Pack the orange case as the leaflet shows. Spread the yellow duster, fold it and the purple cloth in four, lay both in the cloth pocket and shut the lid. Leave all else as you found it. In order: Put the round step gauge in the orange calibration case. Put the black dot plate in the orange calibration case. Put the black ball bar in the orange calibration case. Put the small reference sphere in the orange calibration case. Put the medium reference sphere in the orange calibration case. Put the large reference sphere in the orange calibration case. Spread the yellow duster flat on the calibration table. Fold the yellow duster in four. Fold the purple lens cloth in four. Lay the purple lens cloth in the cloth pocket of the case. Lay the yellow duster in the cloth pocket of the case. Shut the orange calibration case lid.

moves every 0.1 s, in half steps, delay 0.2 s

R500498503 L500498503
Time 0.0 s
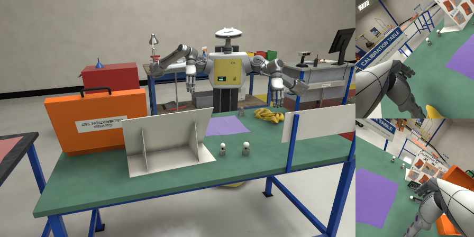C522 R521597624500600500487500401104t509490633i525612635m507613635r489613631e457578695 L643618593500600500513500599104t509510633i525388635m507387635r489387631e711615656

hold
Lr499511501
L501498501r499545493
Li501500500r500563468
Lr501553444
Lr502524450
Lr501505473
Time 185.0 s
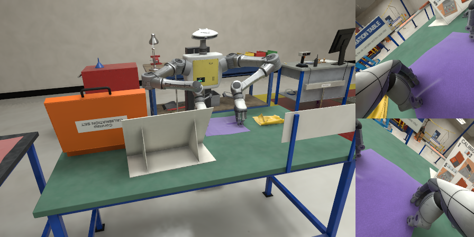C522 R536652595500600499513499401030t514523634i525570636m506570635r489543571e448585637 L593652602501600499488501599030t514476634i526430636m507429635r489456571e664569668

Rt501506500i500493500m500495500 Lt501495500i500507499m500505500
Rt501507500i500493500m500495500 Lt501494500i500506500m500505500
Rt501507500i500493500m500495500 Lt501494500m500505500
Rt501507500i500493500m500495500 Lt501494500i500505500m500505500
Rt501508500i500492499m500495500 Lt501494500i500506500m500505500
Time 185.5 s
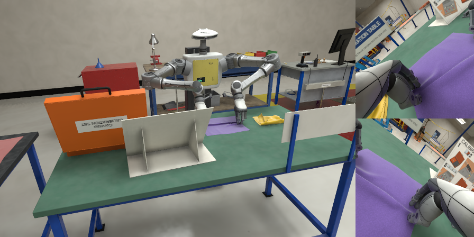C522 R536652595500600499513499401015t515530635i525560636m506562636r489543571e448585637 L593652602501600499488501599016t515470634i526439636m507436635r489456571e664569668

Rt501508499i500493498m500495499 Lt501494500i500506500m500505500
Rt501508499m500494499 Lt501493500i500507499m500505500
Rt501507500m500495500 Lt501492499m500505500
Rm500496500 Lt501492499m500505500
Rt501508498i500499500m500498499 Lt501493500m500505500
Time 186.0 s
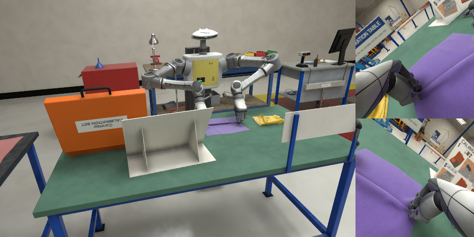C522 R536652595500600499513499401000t516538635i525550634m506554635r489543571e448585637 L593652602501600499488501599002t516464635i526448635m507444635r489456571e664569668

Rt502520493i498494498m499492496r500501498 Lt501494500m500504500
Rt504530487i496489495m499487493r500500497 L500502503t501493500
Rt504532486i495487494m499486492r500500497 Lt501492499
R501498501t503527487r500500497 L500500503t502484495i497506498m499507496r500500499
R501482501t502524488m500495497r500500497 L500488503t503473489i496511495m498513493r500500497e496486499
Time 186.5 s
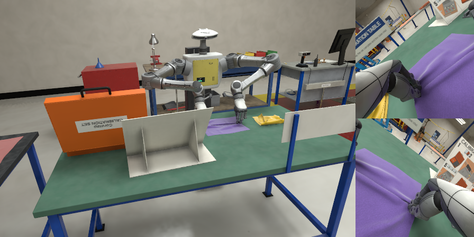C522 R536653595500600499512499401000t518547633i526550634m505544631r489543568e448585637 L593652602501600498488502599000t517459636i526448635m507447636r489456571e664569668

R501468501501500499500t502523488r500500497 L500472503501500501500t504467484i495514493m498516490
R500460503t502523488r500501497 L500460503t504470485r500500497
R500462503503500500500t502523488r500501497 L500462503503500500500t503472486m498511493r500500497
R501474501t502523488r500501497 L501476501t503474487i495519492m499504498r500500497
Rt502523488 L501490501t503474487m500502499r500499497
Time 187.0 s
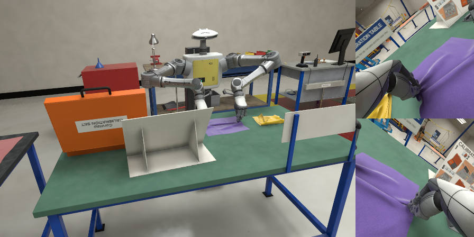C522 R536646595501600500513499401000t518548633i527552635m505543630r489544564e447581637 L593646602500600500488500599000t518451633i524444636m505460628r489456567e664564669

Rt501511495i496495497m501504501r500501499 Lt503475487r500499497
Rt502509496i497496497m501505501r500501499 Lt499504501i498500499m502485506r500499497
Rt501505498i498498499m501506503r500501497 Li497498500r500500501
Rt500501499i499499499m500507503 Lt499504501r500501504
R500498503t499497500i500502500m500508504r500501499 L500498503t500494498i498503498m501494503
